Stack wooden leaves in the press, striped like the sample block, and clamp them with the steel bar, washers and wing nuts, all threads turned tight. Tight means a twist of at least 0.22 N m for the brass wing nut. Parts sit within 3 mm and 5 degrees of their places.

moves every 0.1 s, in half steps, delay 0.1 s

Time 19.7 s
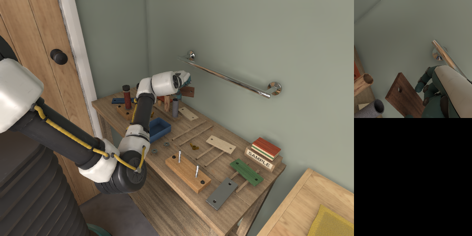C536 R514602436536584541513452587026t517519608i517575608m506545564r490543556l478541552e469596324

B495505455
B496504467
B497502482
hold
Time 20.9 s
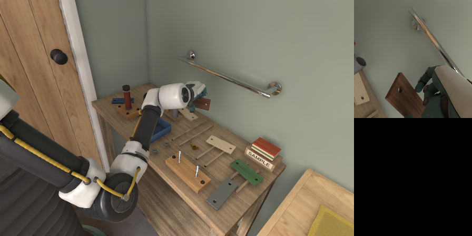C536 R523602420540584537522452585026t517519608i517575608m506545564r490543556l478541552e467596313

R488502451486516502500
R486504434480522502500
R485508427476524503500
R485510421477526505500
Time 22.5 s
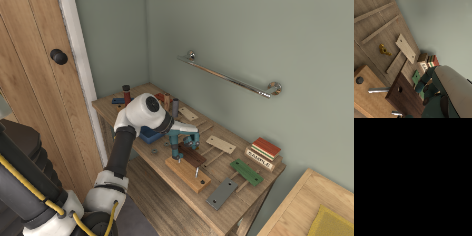C536 R514618364531588466575499566026t517519608i517575608m506545564r490543556l478541552e460597291

hold
hold
hold
R497498503
R498498504
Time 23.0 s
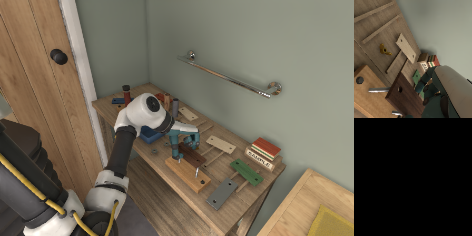C536 R514618364531588466575499566026t517519608i517575608m506545564r490543556l478541552e460598292

hold
R499498501
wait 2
R499504499500500503500
R500510497501502504500
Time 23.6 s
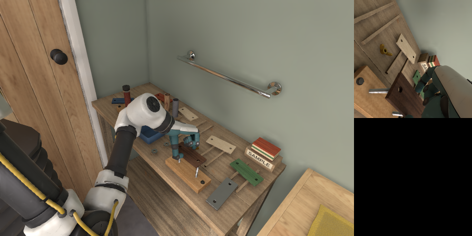C536 R514618365531589466575499566026t517519608i517575608m506545564r490543556l478541552e460598292

R500510497501502504500
R499508499
R499508501
R499508501
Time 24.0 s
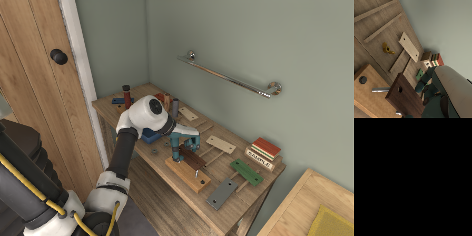C536 R515621364528590466576501565026t517519608i517575608m506545564r490543556l478541552e461597291

R499504501
R497500500
hold
hold
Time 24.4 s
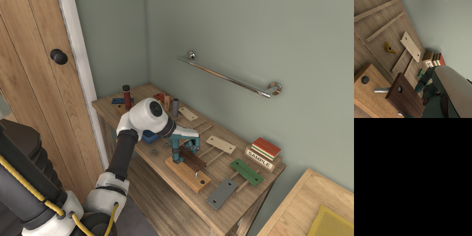C536 R515622364529589466576501565026t517519608i517575608m506545564r490543556l478541552e460597290

R499516501
R499536501
R497546500
R497542500
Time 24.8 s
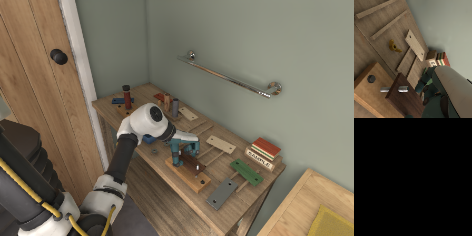C536 R515629364528589466576501565026t517519608i517575608m506545564r490543556l478541552e457599291

R499536501501500499500
R499526501t500513496i502487496m500500499l500500499
R497514500t500504499i501495499l500500499
Rt499499500i500501500m500500501l500500501
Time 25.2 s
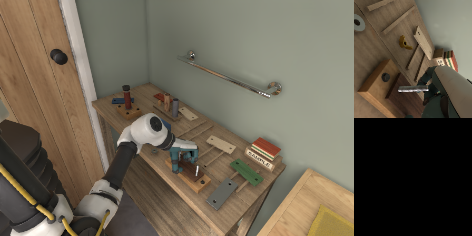C536 R514635364529590466576500565026t516519607i517575608m506545563r490543556l478541551e453601291

Rt499497502i499503500m500500501l500500501
Rt500495503i499505502
Rt500496502m500500501r500499501l501500501
Rm500499505r500499502l501499504
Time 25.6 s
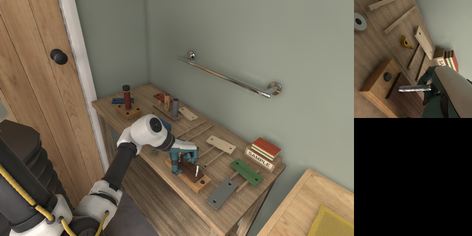C536 R514635364529590466576500565033t516515610i516580610m506545564r490542556l478541552e453601291

Rm500498507r500498506l500499503
Rt500499499m500499507r500499504l500500503
Rm500500505l500500503
Ri499500500r500500502l500500502
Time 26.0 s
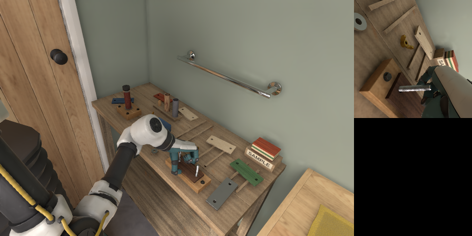C536 R514635364529590466576500565033t516513609i516580610m506544573r490541561l478541556e453601291

R499494501l500500502
R499476501m500500501r500500502
R499456501r500500502
R500432503r500500502l501499501
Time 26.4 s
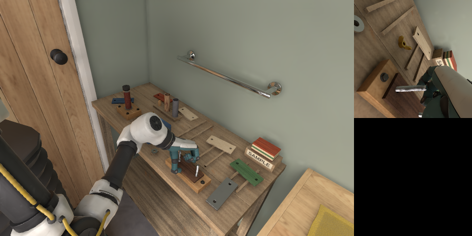C536 R514631364529590466576500565034t516513609i515580610m506544574r490541564l478540558e455600290

R508422509r500500502l501499502
R535442530499494499500l501499501
R561474553497490497500
R572498567497488497500
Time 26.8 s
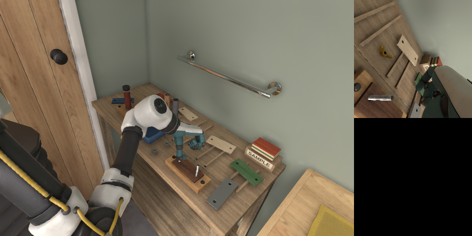C536 R522620370531589467573500568034t516513609i515580610m506544574r490541566l479539559e464596297

R571514573499488499500
R571522576500488497500
R567526574500486497500
R566528573500486497500
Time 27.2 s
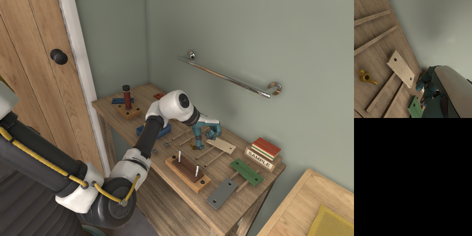C536 R537624386534588468567501574034t516513609i515580610m506544574r490541566l479539559e466596315

R563526570500486497500
R552522561501488499500
R536516546503492497500
R520508525503494497500
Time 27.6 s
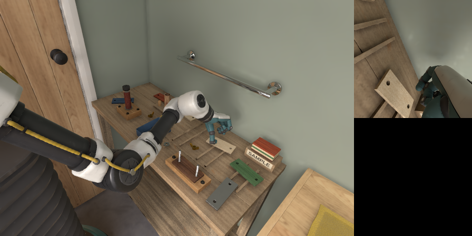C536 R549629399537588471561500579034t516513609i515580610m506544574r490541566l479539559e468592331

hold
hold
R496496498
hold
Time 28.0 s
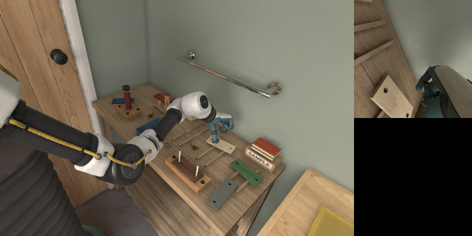C536 R550630400538588472560499580034t516513609i515580610m506544574r490541566l479539559e468591331

hold
hold
hold
R497496497
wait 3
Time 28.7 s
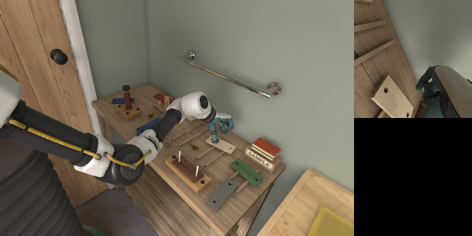C536 R550630400538588472560499580034t516513609i515580610m506544574r490541566l479539559e468592331

R499510499500502500500
R499524499
R497530500
R497526500
R497520500
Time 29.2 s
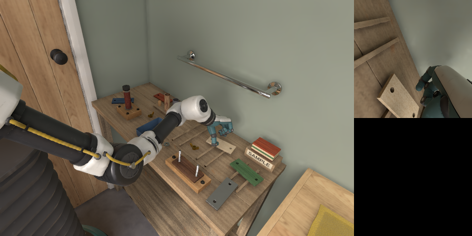C536 R550636399538588472561499580034t516513609i515580610m506544574r490541566l479539559e466592332

R499514499500500500500
R497506497
hold
hold
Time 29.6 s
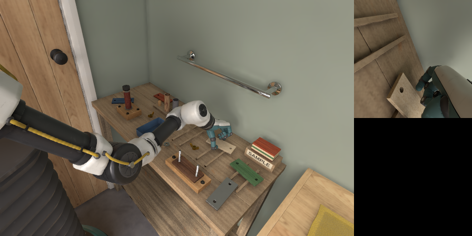C536 R550639399538588472561500579034t516513609i515580610m506544574r490541566l479539559e466592333

Rt500505497i501495497
Rt500506497
Ri501496498
Rt501505500i501495500
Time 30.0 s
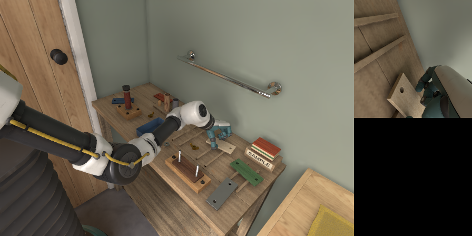C536 R550639399538588472561499580026t516518606i516576607m506544574r490541566l479539559e466592333

Rt500499500i500498500
Rt501505499i501495498m500500499r500500499l500500499
Rt501512497i502489496m500500497r500500497l500500497
Rt501517495i502485494
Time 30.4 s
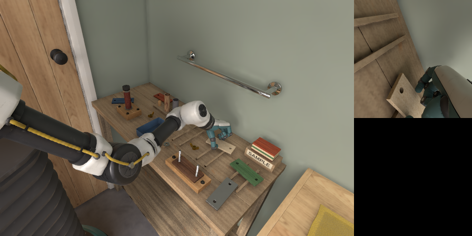C536 R550639399538588472561499580026t516518607i517575608m506544573r490541564l479539558e466592333

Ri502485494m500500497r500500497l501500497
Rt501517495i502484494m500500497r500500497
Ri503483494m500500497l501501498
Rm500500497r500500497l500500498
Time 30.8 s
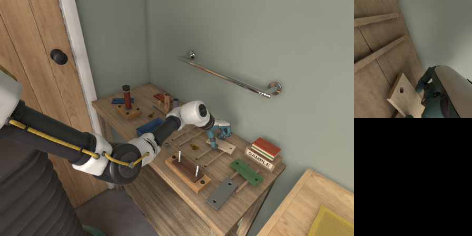C536 R550639399538588472561500580026t516519607i516575608m506544568r491540560l479540554e466592333

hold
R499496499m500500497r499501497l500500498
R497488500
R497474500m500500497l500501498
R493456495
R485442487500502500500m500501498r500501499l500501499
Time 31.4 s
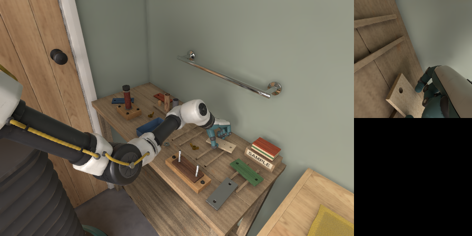C536 R550636399538588472561499580018t516524606i517569606m506544564r490541557l479540552e467592332

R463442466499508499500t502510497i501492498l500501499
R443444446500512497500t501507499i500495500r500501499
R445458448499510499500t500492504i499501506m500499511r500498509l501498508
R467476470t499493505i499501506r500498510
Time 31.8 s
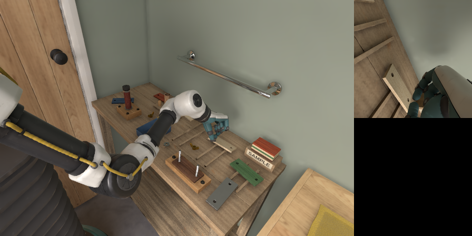C536 R542624391537588470565498576000t518540602i519556603m506545563r490542557l478541551e466596320

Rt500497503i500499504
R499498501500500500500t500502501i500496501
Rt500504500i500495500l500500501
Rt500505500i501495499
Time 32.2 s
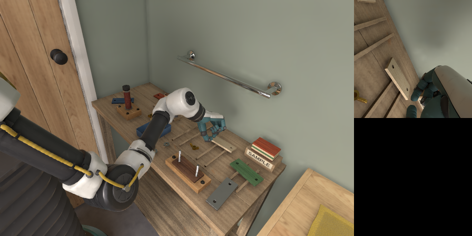C536 R540623390537588469566499575000t518534606i519555608m506544574r490540566l479539559e466596319

Rt500499500i500501500
R507500507500498500500t499486500i498518500
R519508521500496500500t498479503i496527502
R531516531501494501500t498483503
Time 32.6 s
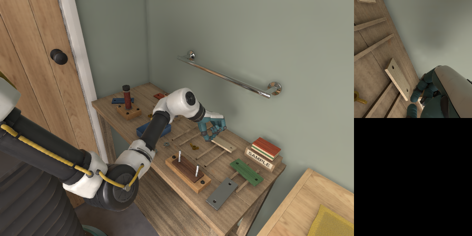C536 R541624391537588470565499576010t517528607i518564609m506544574r490540566l479539560e466595321

R536520537501494501500t498489502i498511501
R535520533500492500500t499495500
R527516527
R516508515503496500500
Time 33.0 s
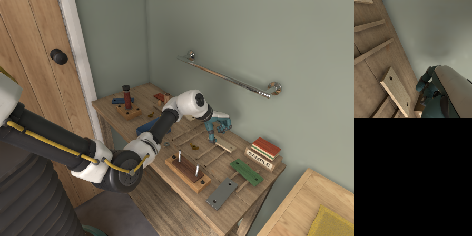C536 R549629398538588471561500579033t515514609i515580610m506544574r490540566l479539560e468592330

hold
hold
hold
hold
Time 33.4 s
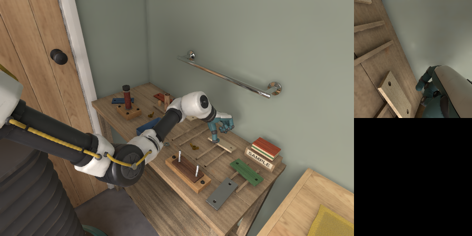C536 R550630399538589473560499580033t515514609i515580610m506544574r490540566l479539560e468592331

hold
R499496499
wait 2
R501494501493504504500
R504494507485508511500
R506496513482510516500
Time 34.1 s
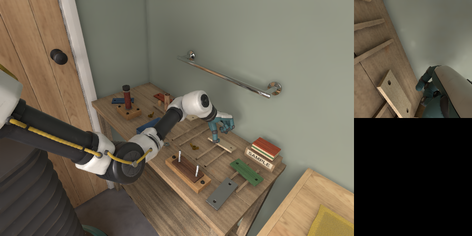C536 R551629400534588467563505578033t515514609i515580610m506544574r490540566l479539560e469589336

R508500512482512519500
R507498507484510518500
R503494503488508514500
R497494500493504507500
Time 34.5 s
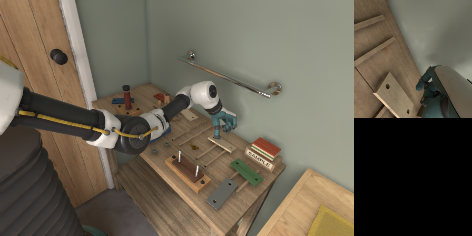C536 R552630401520587455566522572033t515514609i515580610m506544574r490540566l479539560e471580349

hold
hold
R499496499
hold
hold
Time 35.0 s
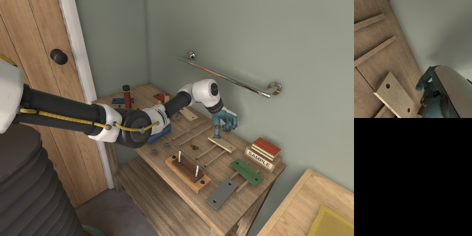C536 R552630401519587454566523571033t515514609i515580610m506544574r490540566l479539560e471579350

R497510500503500500500
R496524501
R496532498
R497526500
R499520499
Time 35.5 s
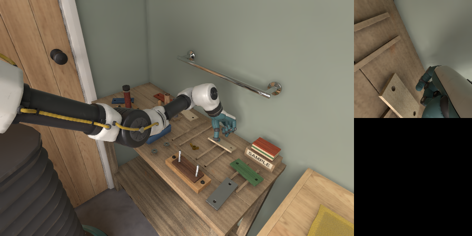C536 R552636402519587455566523571033t515514609i515580610m506544574r490540566l479539560e470579351

R497514500501498499500
R496506498
R497500497
hold
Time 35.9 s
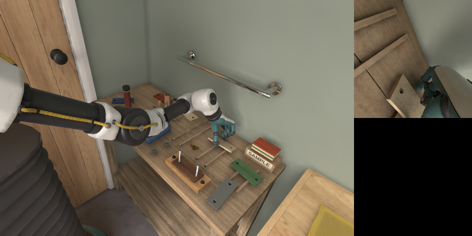C536 R552639402519587455566522572033t515514609i515580610m506544574r490540566l479539560e470579352

Rt501505497i501495497
hold
Rt501504498i501496498
Rt501505500i501495500
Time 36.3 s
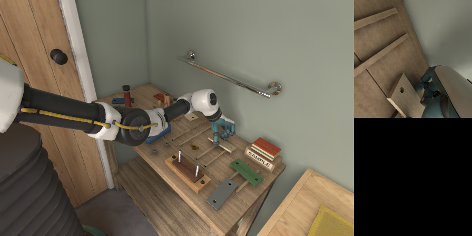C536 R552639402519587455566522572027t516518607i516576607m506544574r490540566l479539560e470579352

hold
Rt500503499i500497499r500500499
Rt500509497i501491496m500500497r500500497l500500498
Rt501515496i502485494l501500497
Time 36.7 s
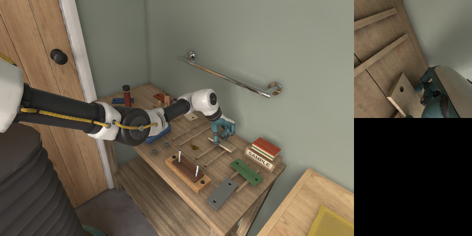C536 R552639402519587455566522572026t516518607i516575608m506544573r490540565l479539559e470579352

Rt501516495i503484493m500500497r500500497
Rt502517495i503483494m500500497r500500497l501501497
Rm500500497r500500497
Rm500500497r500500497l500500498
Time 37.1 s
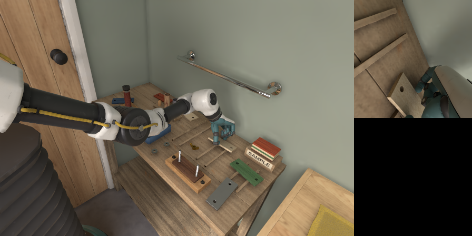C536 R552639402519587455566522572026t516519607i516575608m506544569r490540561l479540555e470579352

Rt501517494m500500497r500500497l500500498
R496496498
R496488498m500500497r500501498l500501498
R496478498
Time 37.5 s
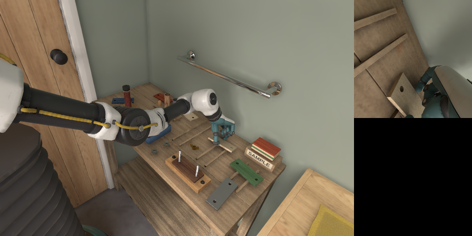C536 R552639402519587455566523572025t516519607i516576608m506544566r490540558l479540553e470579351

R497460497
R492450491500502497500i503483493m500501498r500501498l500501499
R480446481502504496500
R463452468503504492500
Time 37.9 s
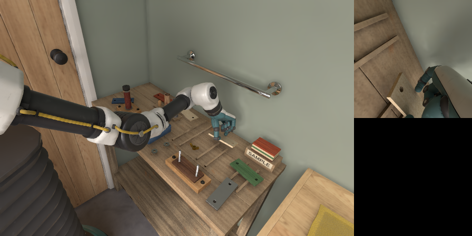C536 R550630400520587455567521571026t516519607i517576608m506545563r490541556l478541552e470583346

R451454458505506490500r499502499
R443456446505506490500
R441458440506506489500
R435460435508504490500
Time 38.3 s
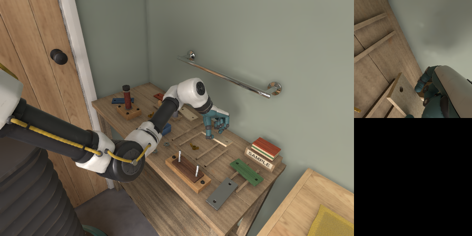C536 R540621390526587458571512569026t516519607i517576608m506545563r490543556l478542551e467593328

R433462432508504490500
R431468430508504490500
R431478430506506492500
R431490433506504495500
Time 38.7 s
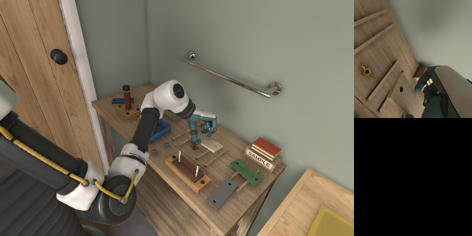C536 R526615375531588463573503568026t516520607i517576608m506545563r490543556l478542551e465597307

R439502439507504496500
R450512451
R463514466501502499500
R481506485
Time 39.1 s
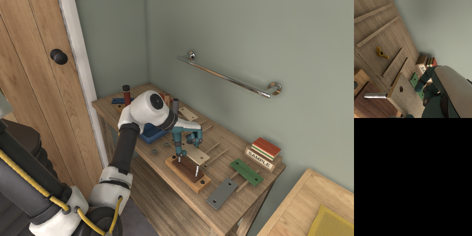C536 R515617365532588466575498567026t516520607i517576608m506545563r490543556l478542551e461597292

R494500497t503516495l500500499
hold
hold
hold
